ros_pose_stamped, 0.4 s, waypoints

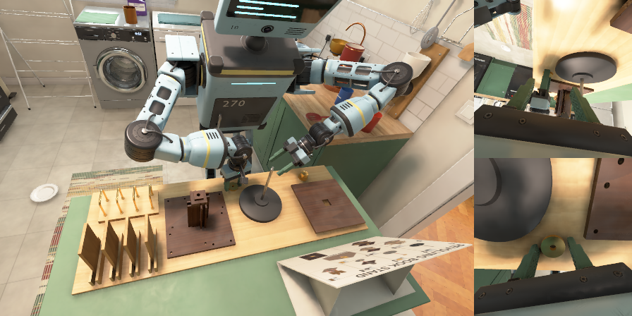R 343 -85 23, 0 0 -100, 26 -97 0, 52. L 342 83 114, 4 -72 -69, 100 6 0, 65. Base. Camera 880 -309 749, -66 27 -70, 25 96 13
right_pose: {position: {x: 0.3429, y: -0.0853, z: 0.0227}, orientation: {x: -0.992, y: -0.129, z: 0.000, w: 0.002}}
right_gripper: {position: 0.0515}
left_pose: {position: {x: 0.3417, y: 0.0833, z: 0.1140}, orientation: {x: 0.628, y: 0.672, z: -0.270, w: 0.285}}
left_gripper: {position: 0.0646}
base: {forward: 0.0000, left: 0.0000, turn_left: 0.000}

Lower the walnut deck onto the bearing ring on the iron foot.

right_pose: {position: {x: 0.3493, y: -0.0931, z: 0.0727}, orientation: {x: -0.992, y: -0.130, z: -0.001, w: -0.001}}
right_gripper: {position: 0.0527}
left_pose: {position: {x: 0.3416, y: 0.0534, z: 0.1326}, orientation: {x: 0.544, y: 0.744, z: -0.229, w: 0.315}}
base: {forward: 0.0003, left: 0.0005, turn_left: 0.000}
